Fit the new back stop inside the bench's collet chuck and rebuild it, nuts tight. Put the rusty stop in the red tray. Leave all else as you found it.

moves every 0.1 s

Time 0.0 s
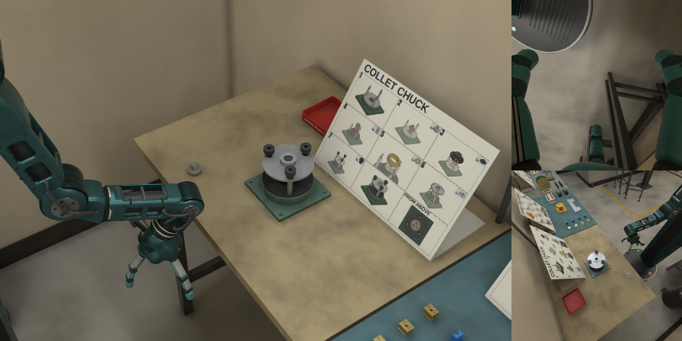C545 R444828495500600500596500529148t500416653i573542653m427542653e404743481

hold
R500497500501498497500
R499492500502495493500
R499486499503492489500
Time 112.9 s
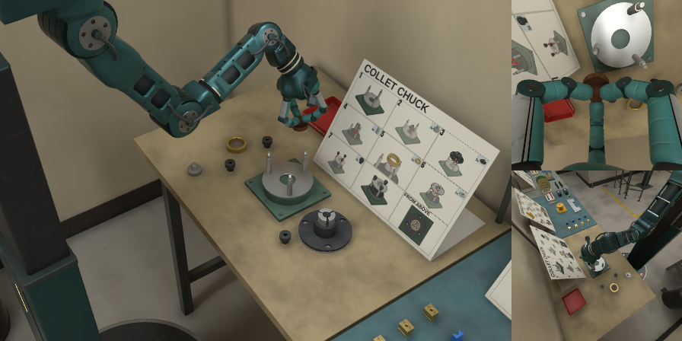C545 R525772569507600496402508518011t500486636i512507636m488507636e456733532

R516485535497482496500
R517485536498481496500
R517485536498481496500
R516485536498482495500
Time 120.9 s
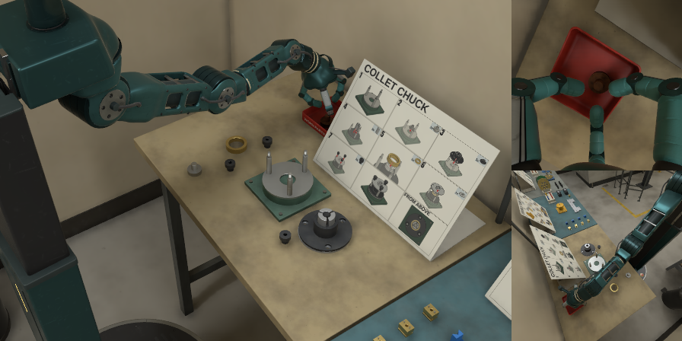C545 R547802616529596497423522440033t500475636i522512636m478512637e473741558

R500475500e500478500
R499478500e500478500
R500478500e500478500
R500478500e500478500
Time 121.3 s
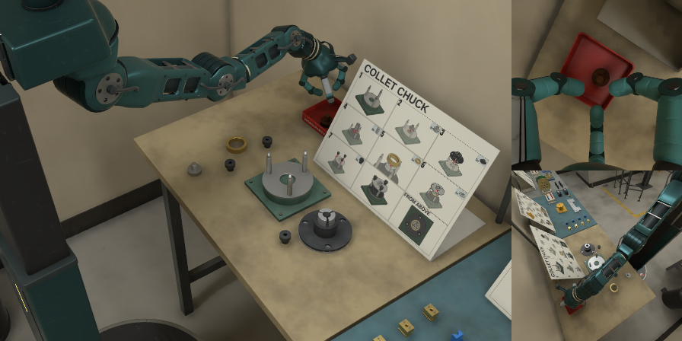C545 R547791616529596497423522440033t500475636i522512636m478512637e473732558

R500479500e500478500
R500479500e500478500
R500478500e500478500
R500478500e500478500
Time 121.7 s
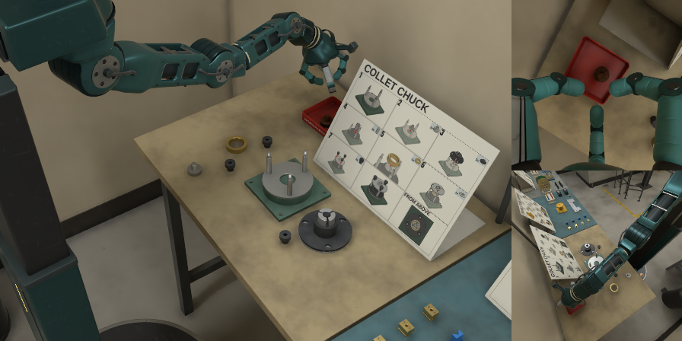C545 R547781616529596497423522440033t500475636i522512636m478512637e473723558

R500478500e500478500
R500478500e500478500
R500478500e500478500
R500478500e500478500
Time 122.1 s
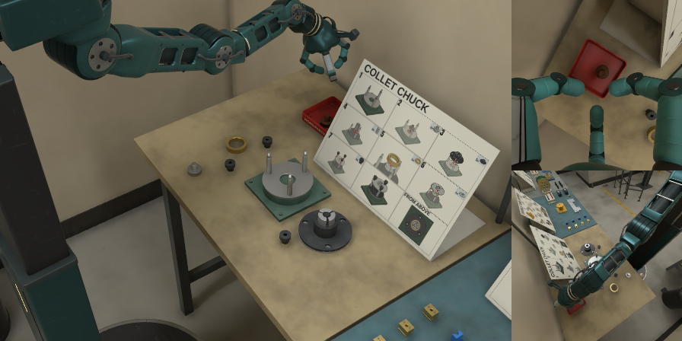C545 R547773616529596497423522440033t500475636i522512636m478512637e473714558

R500478500e500478500
R500480500e500478500
R500483500e500477501
R500489500e501480501
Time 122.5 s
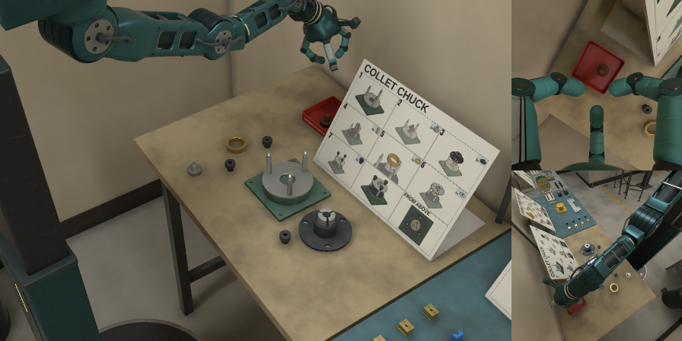C545 R547764616529596497423522440033t500475636i522512636m478512637e473704558

R500495500e500489501
hold
hold
R500499500
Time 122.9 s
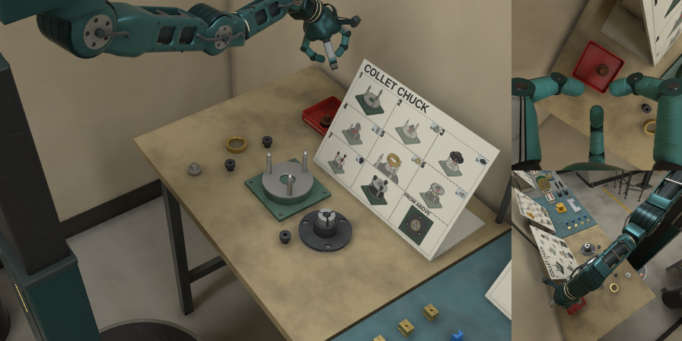C545 R547764616529596497423522440033t500475636i522512636m478512637e473701558

hold
R499500499500501500500t500501500
R491503495501504501500
R480508490501507502500
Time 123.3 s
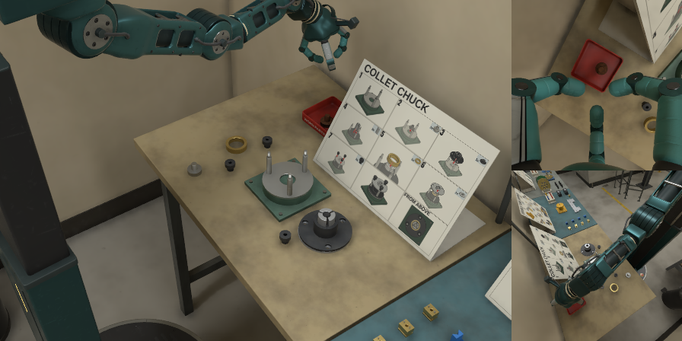C545 R544765615528596497421521443033t500476637i522512636m478512637e472704557

R466514484502511503500
R458516479502515503500
R453519476503517503500
R452519475503517504500
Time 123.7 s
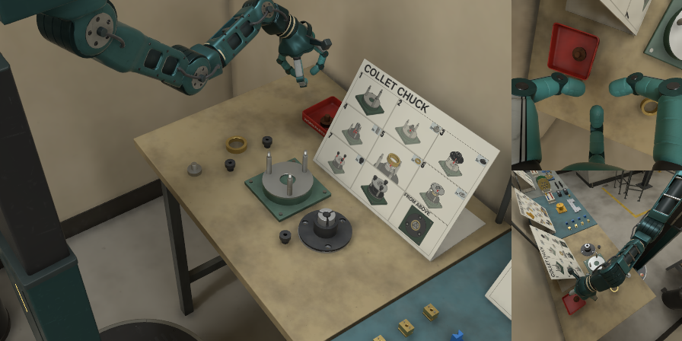C545 R527772606523597496410520461033t500476637i522512636m478512637e460721550

R452520476502517504500
R453519476502517504500
R452520476502517505500
R452520476502517505500
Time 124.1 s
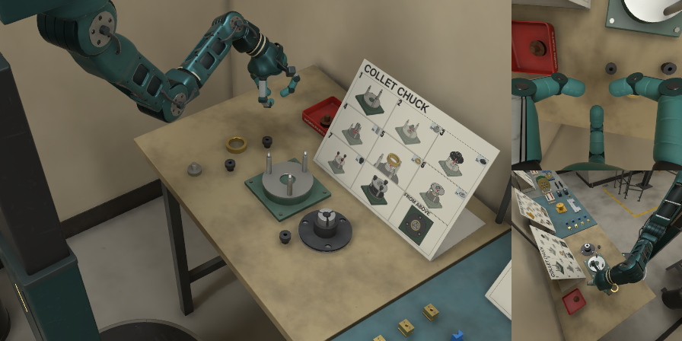C545 R507780596516599495402515485033t500476636i522512636m478512637e448733540

R452520476502518504500
R452520476502518504500
R452520476502517505500
R453519476502517505500
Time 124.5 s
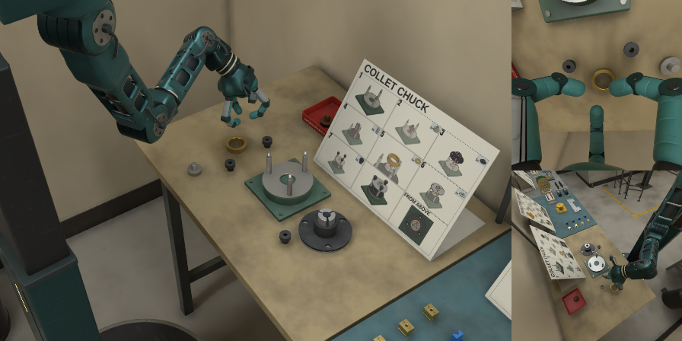C545 R487788585510599496401510510033t500476636i522512636m478512637e438739531

R453520476502517505500
R452520476503517504500
R452520476503517504500
R454519476502516505500
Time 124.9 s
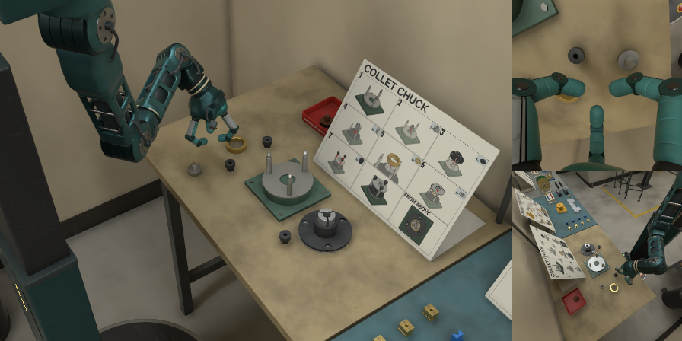C545 R470795576505600499405505531033t500476636i522512636m478512637e430744520

R462516480501514504500
R472512486501510503500
R485507493501506502500
R494503497
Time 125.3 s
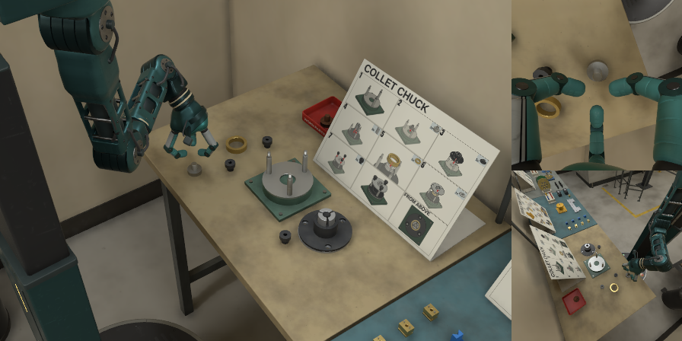C545 R457800570501600501411500546033t500476637i522512636m478512637e426745513

R499500500
hold
hold
hold
R500511500
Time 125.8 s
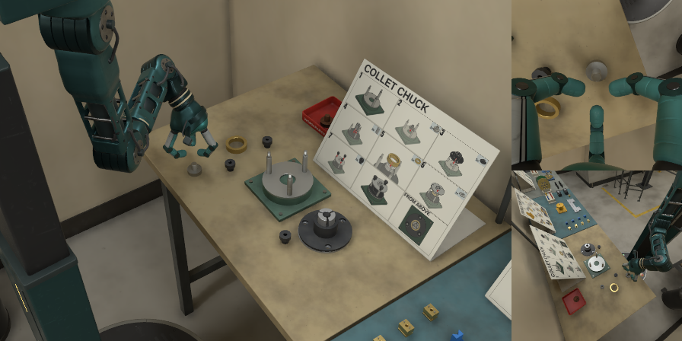C545 R457800570500600500411500545033t500476636i522512636m478512637e426745513

R500521500
R500526500
R500524500
R500519500
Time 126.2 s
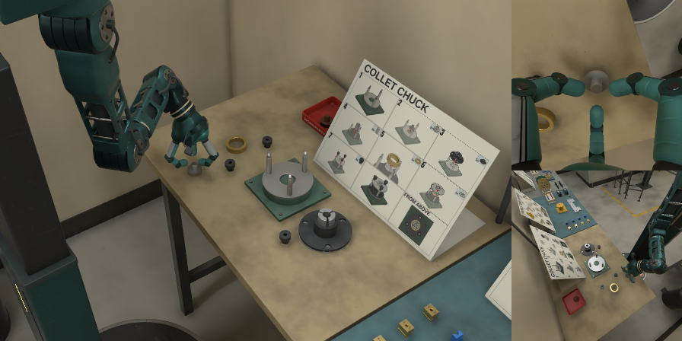C545 R457808570500600500411500545033t500476636i522512636m478512637e427745514

R500514500
R500507500
hold
hold
R500500500t500502500i498499500m502499500
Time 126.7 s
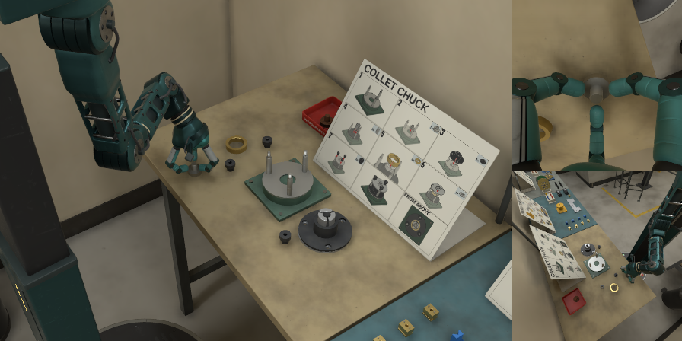C545 R457813570500600500411500545033t500476636i522512636m478512637e427745514

Rt500505500i496498500m504497500
hold
Rt500504500i496498500m504497500
Rt500503500i496498500m504497500
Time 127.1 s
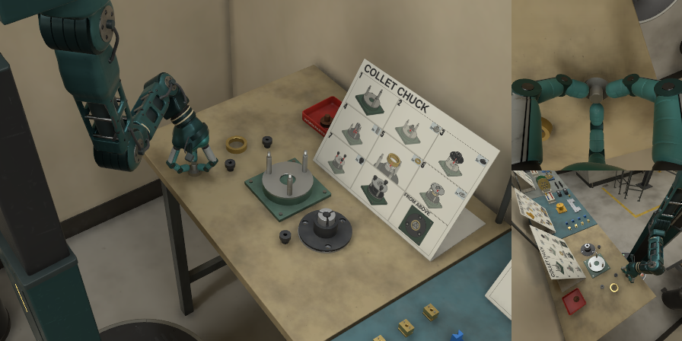C545 R457813570500600500411500545024t500481636i518510636m483510637e427745514

Rt500503500i496498500m504497500
Rt500504500i496498500m505497500
Rt500504500i496498500m505497500
Rt500504500i496498500m501500500
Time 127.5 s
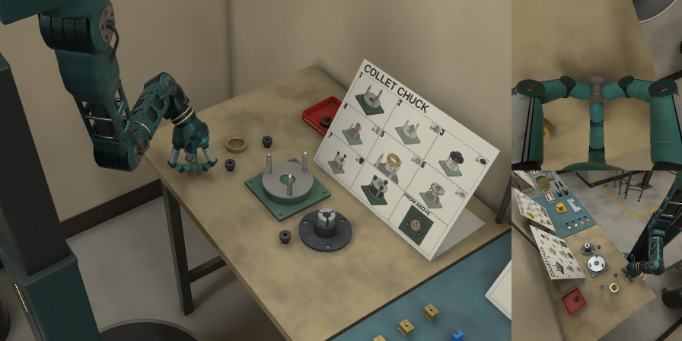C545 R457813570500600500411500545014t500485637i513508636m487507637e427745514

Rt500499499i496498500
Rt500501498i498499498m504498497
Rt500504496i495497495m508495494
R500498500t500506497i494497495m509495494
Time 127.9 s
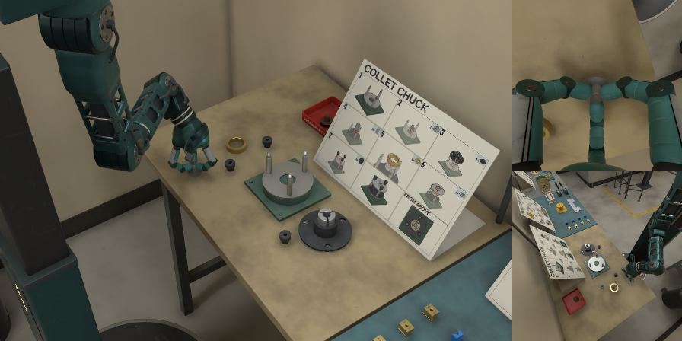C545 R457813570500600500411500545012t500485636i512507636m488507636e427745514

R500489500
R502478500
R510467497
R521462493t500505497i494496496m508495495
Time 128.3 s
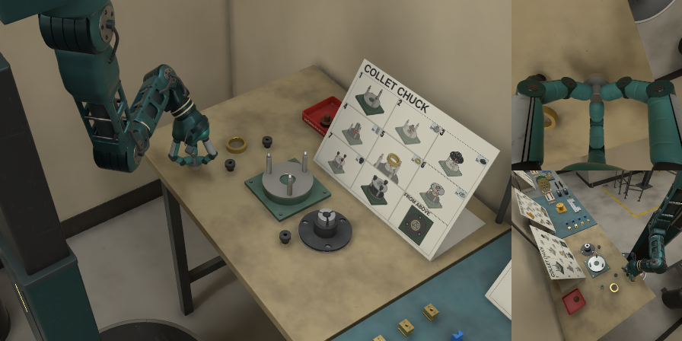C545 R458805570500600501411500545011t500486636i512507636m488507636e427745513

R533464490t500506496i493496495m509495494
R540469488i492495494m510494493
R543471487t500507496m510494493
R543472487
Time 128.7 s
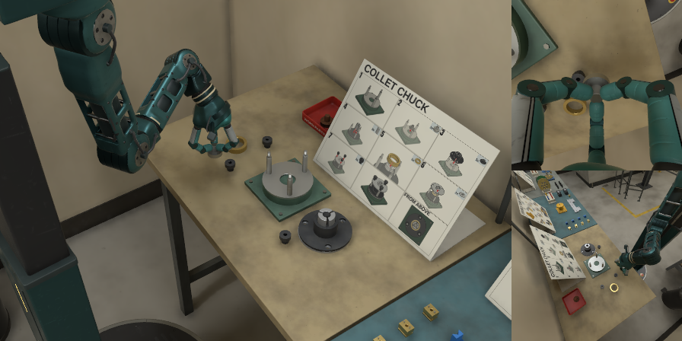C545 R474792565500600501411499545011t500486636i512507636m488507636e430745514

R544474487
R545476487
R547481486
R548487486
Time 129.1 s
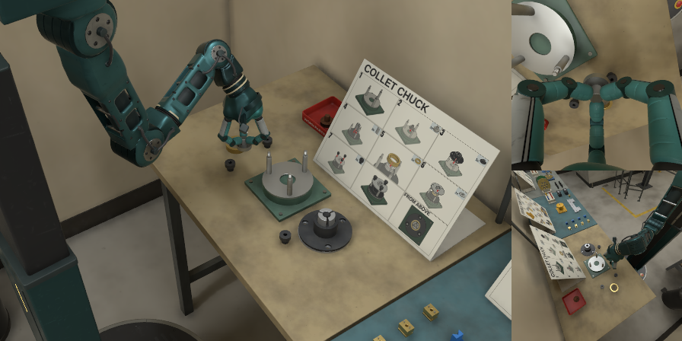C545 R493782560500600501411499545011t500486636i512507636m488507636e437743518

R549493485
R549497485
R542509487
R532523491
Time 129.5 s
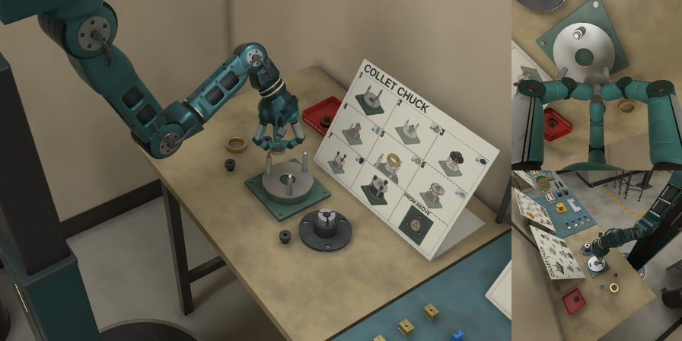C545 R511780554500600500411499545011t500486636i512507636m488507636e448740521

R517538495
R506544499
R499541500
R498530500
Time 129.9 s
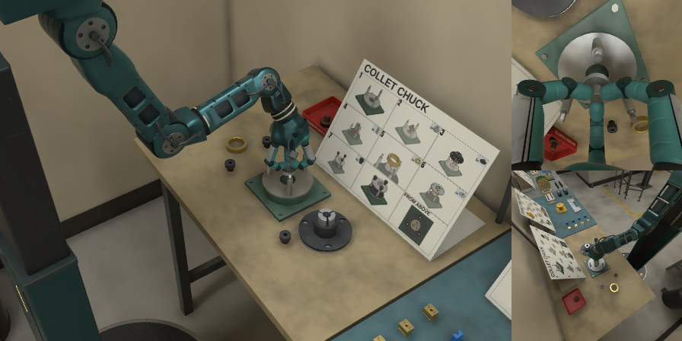C545 R517798552500600500411499545011t500486636i512507636m488507636e449740521

R498516500i491495493m510493493
hold
hold
hold
hold
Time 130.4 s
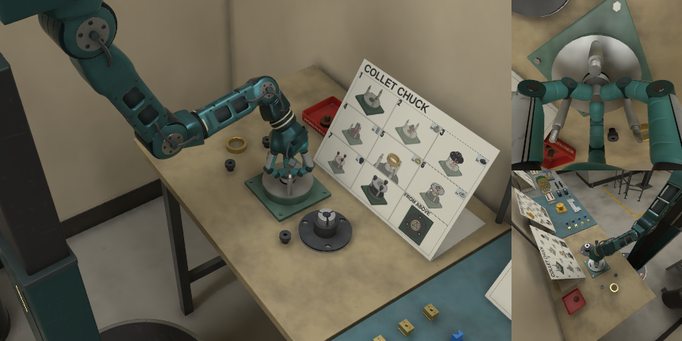C545 R517802552500600500411500545011t500486636i512507636m488507636e449740520

R500500501
R500501501
R500502501
R500504500
R500505500
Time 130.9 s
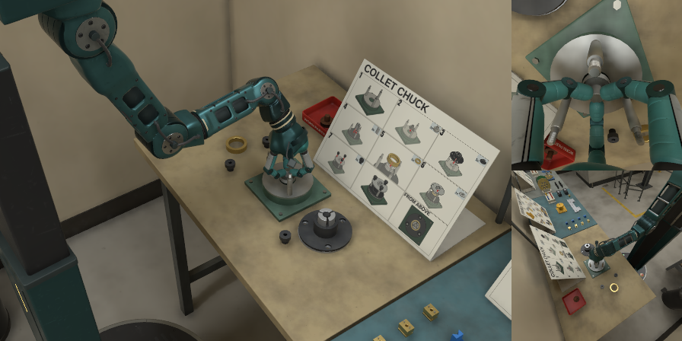C545 R517803553500600500411500545011t500486636i512507636m488507636e449740521

R500505500
R500505500
hold
hold
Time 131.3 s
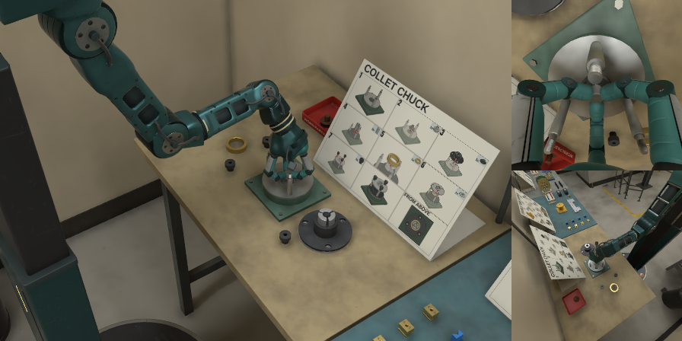C545 R517805553500600500411500545011t500486636i512507635m488507636e449740521

Rt500506497i492495494m509494493
Rt500503498i496498497m504497497
Rt500499500i500500501m500500501
Ri501501500m499500500
Rt500498500i502501500m499501500
Rt500498500m498501500
R500501500t500496500i503502500m497502500
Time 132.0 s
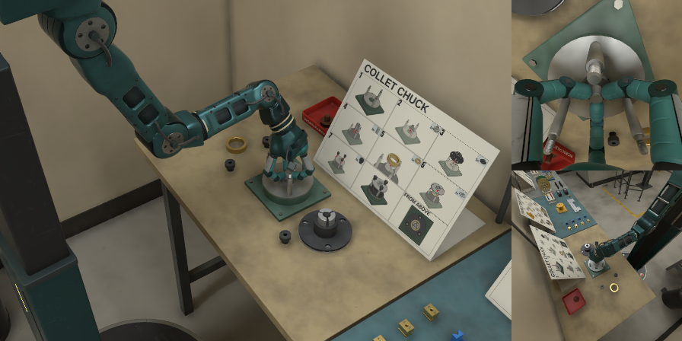C545 R517805553500600500411500545015t500484636i513508636m487508637e449740521

Rt500491500i508505500m490506499
Rt500486502i513507501m487507500
Rt500489500m489506500
hold
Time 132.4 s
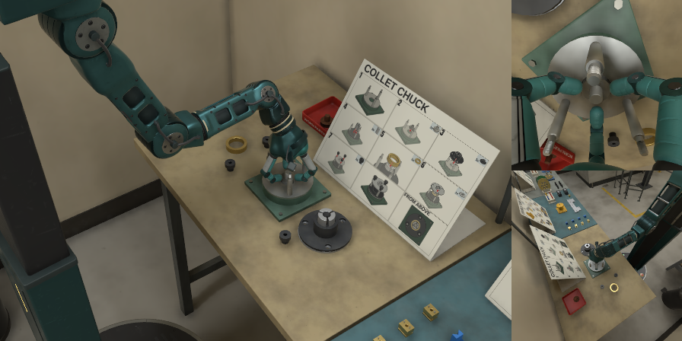C545 R517805553500600500411500545041t500470637i524514637m475514637e449740521

Ri503502500
Rt500499500
hold
hold
R500491500
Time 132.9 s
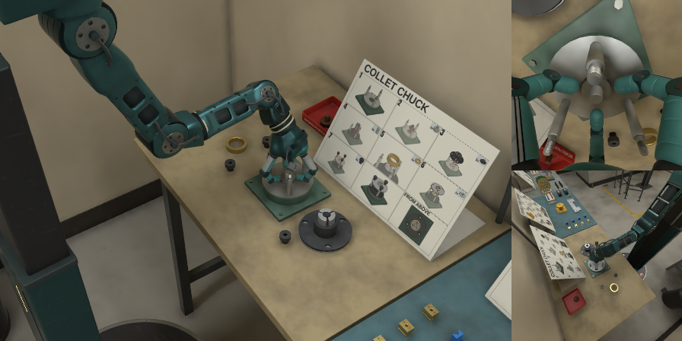C545 R517805553500600500411500545047t500468636i527516637m473516637e449740521

R500480500
R500465500
R500454499
R504453493
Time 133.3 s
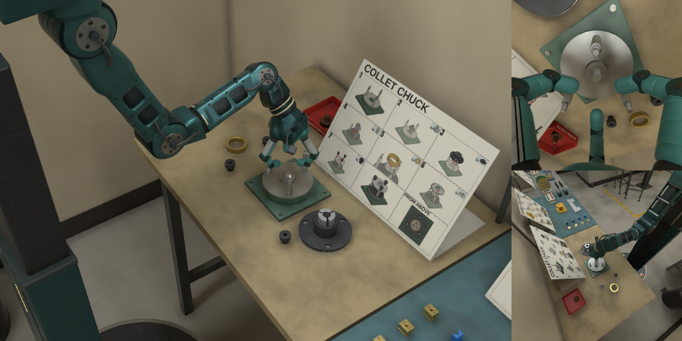C545 R517789552501600501411500545047t500468636i527516637m473516637e449740520

R510460483
R518475470
R524492460
R527504454
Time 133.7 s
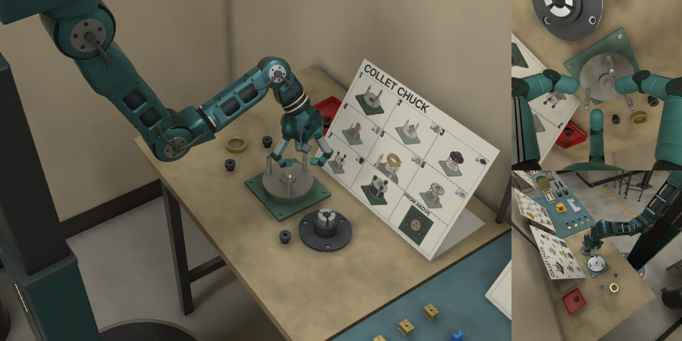C545 R525781539500600501411500545047t500468636i527516637m473516637e452739518

R528509454
R526516456
R523525461
R518527469
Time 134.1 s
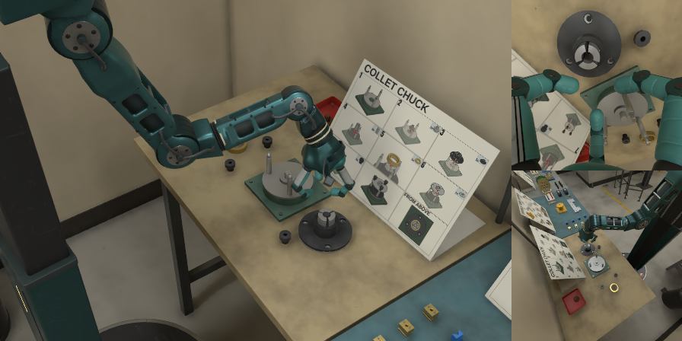C545 R536789522499600501411499545047t500468637i527516637m473516637e457739512

R513523478
R507514487
R502506495
hold
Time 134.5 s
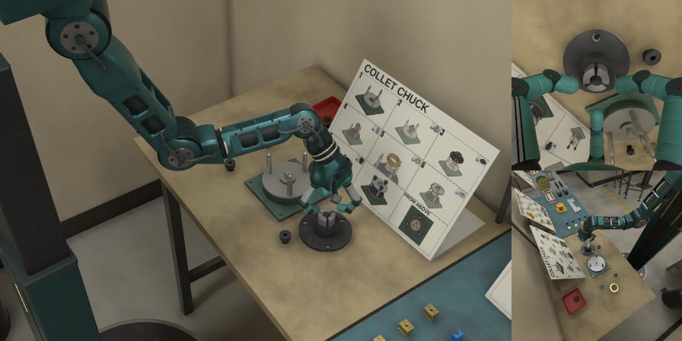C545 R538794517500600501411499545047t500468637i527516637m473516637e458738510

hold
R500510501
R501521501
R501526501
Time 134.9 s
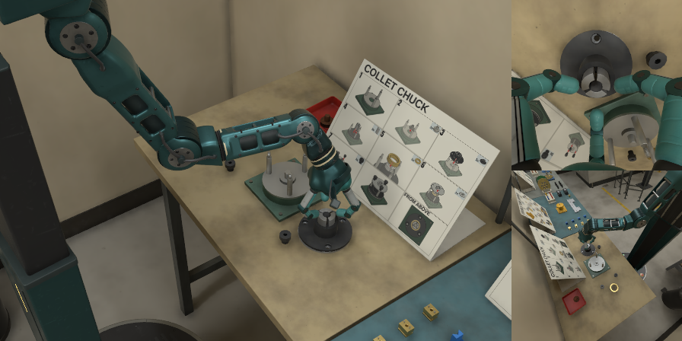C545 R538800517500600500411500545047t500468636i527516637m473516637e458738510

R501525501
R500520500
R499514500
R499507500
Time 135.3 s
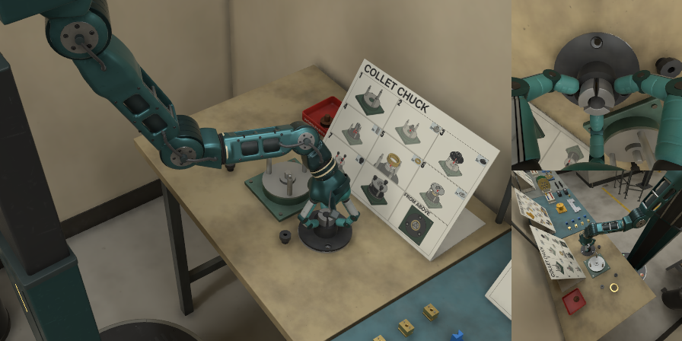C545 R539807518500600500411500545047t500468636i527516636m473516636e459738510

hold
hold
Rt500504500i496498500m504498500
hold
Rt500504500m504498500
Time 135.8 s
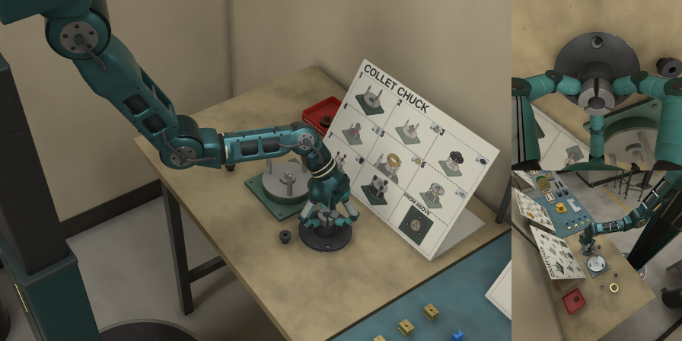C545 R539807518500600501411500545043t500470636i526515636m474515636e459738510

Rt500505500i496498500m504498500
Rm504498500
Rt500499500i501500500m504498500
Rt500502499i495497498m505497498
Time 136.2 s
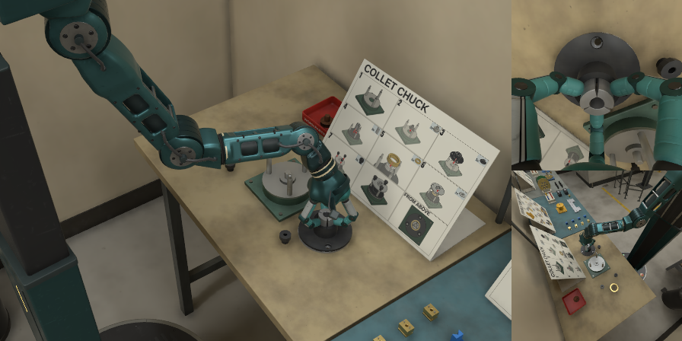C545 R539807518501600501411500545035t500474636i523513636m478513636e459738510

Rt500511493i484491490m515491490
Rt500519488i475486481m523487481
Rt500521486i474485478m525486478
Rt500520487
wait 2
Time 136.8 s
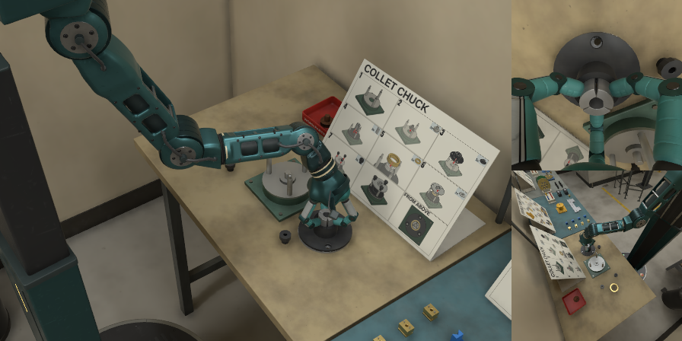C545 R538807518500600500411500545033t500475636i522512635m480512635e459738510

R500498499
R500495500
R500492500
R501489500500500500500
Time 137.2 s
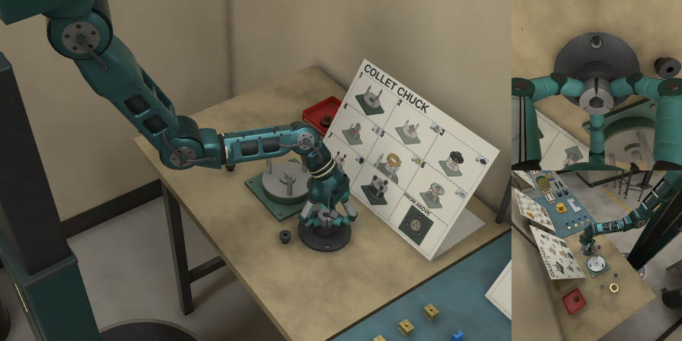C545 R538807518499600500411499545032t500475636i521512636m480512636e459738510

R502487500
R501487501t500520485
R500490501i475484477
Ri475484477
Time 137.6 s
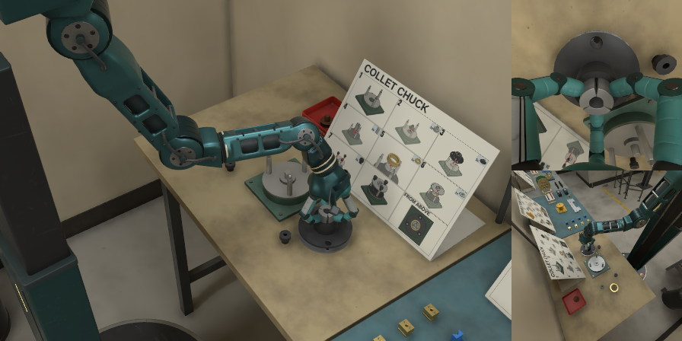C545 R538804518500600500411500545032t500475636i521512636m480512636e459738510

Ri475484477
R499499500i475484477
Ri475484477
Ri475484477
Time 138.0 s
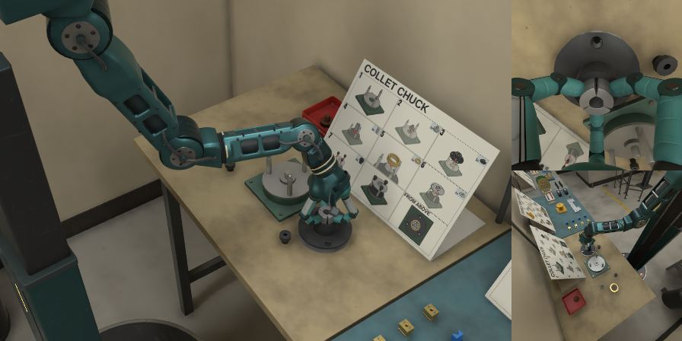C545 R538805518500600500411500545032t500475636i521512636m480512636e459738510

Ri475484477
Ri475484477
Ri475484477
Ri475484477
Ri475484477
R499490500i475484477
R499483500i475484477m524485478
R499477500i475484477m524485478
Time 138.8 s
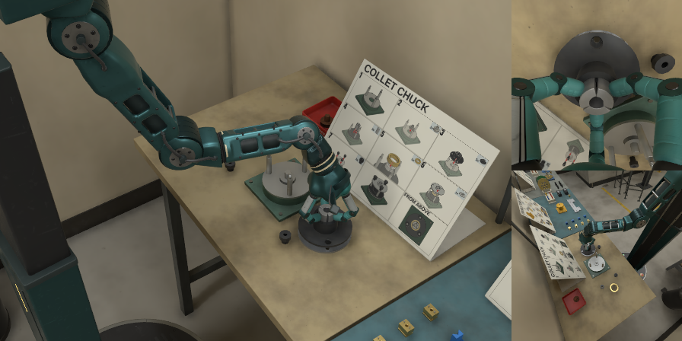C545 R538802518500600500411500545032t500475636i521512636m480512636e458738510

R499475500i475484477m524485478
R498472502i475484477m524485478
R497469504i475484477m524485478
R495463507i475484477m524485478
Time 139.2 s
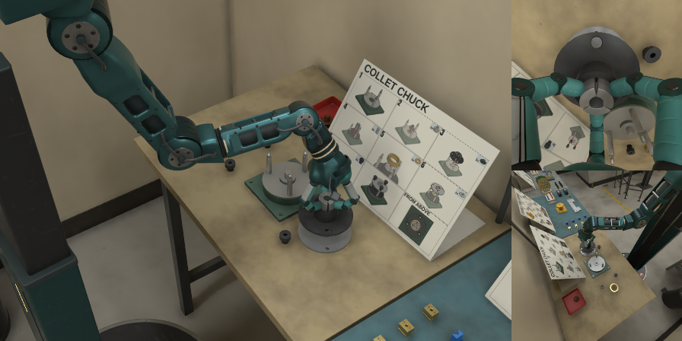C545 R538792519500600500411500545032t500475636i521512636m480512636e458738510

R494458509i475484477
R490459516i475483477
R485466523i475483477
R481478531i475483477
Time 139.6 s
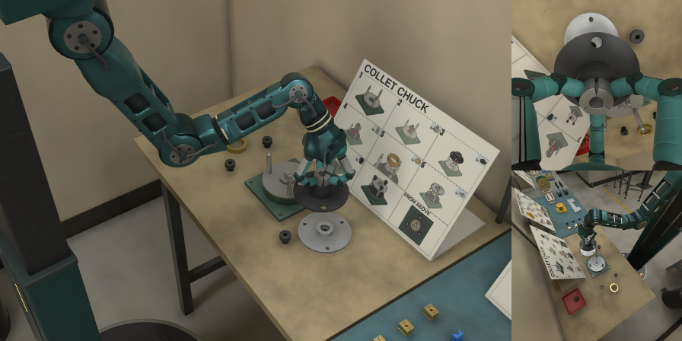C545 R534778525500600500411500545032t500475636i521512636m480512636e458738513

R478488536i475483476m524485478
R476495538i475483477
R477496538i475483477m524485479
R478498536i475483476m524485478
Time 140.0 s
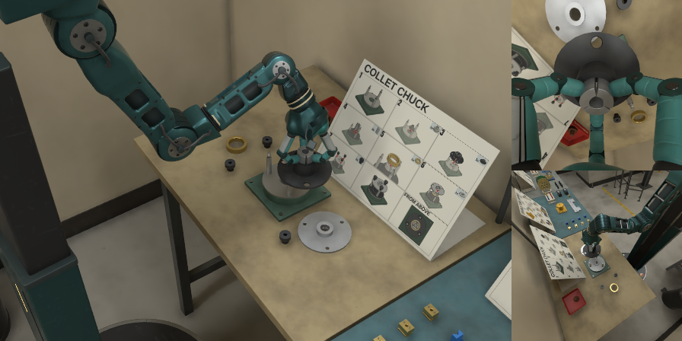C545 R525776540500600500411500545032t500475636i521512636m480512636e454739518

R479499534i475483476m524485478
R482501527i475483476m524485478
R487502519i475483476m524485478
R493501509i475483476m524485478
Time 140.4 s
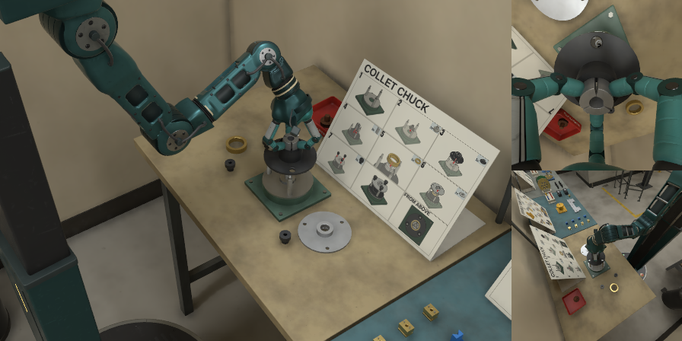C545 R518777552500600500411500545032t500475636i521512636m480512636e451739522

Ri475483476m524485478
Ri475483476m524485478
Ri475483476m524485478
Ri475483476m524485478
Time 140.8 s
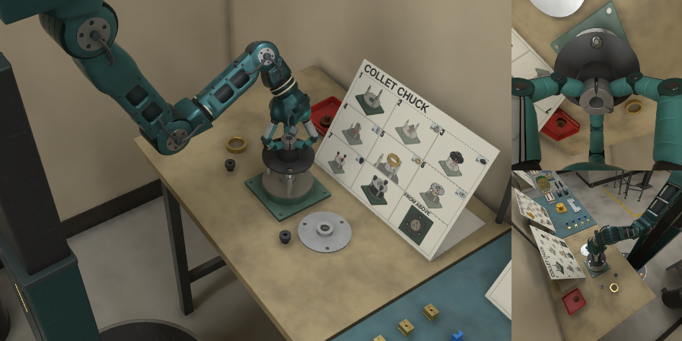C545 R517778553500600500411500545032t500475636i521512636m480512636e451739522

R499496500i475483476m524485478
Ri475483476m524485478
R499496501i475483476m524485478
R500497501i475483476m524485478
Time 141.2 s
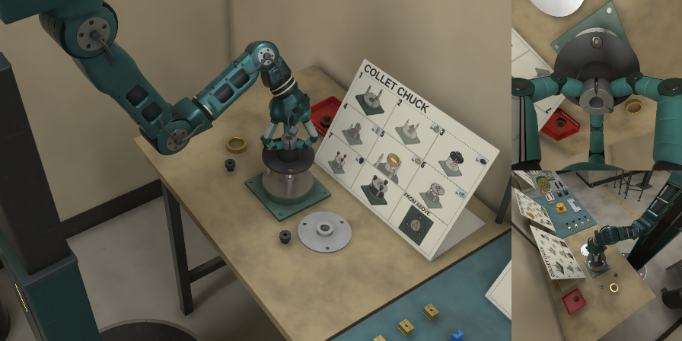C545 R517778553500600500411500545032t500475636i521512636m480512636e451739522

R500499500i475483476m524485478
R499501500i475483476m524485478
R498502499i475482476m524485478
R499502500i475482476m524485478
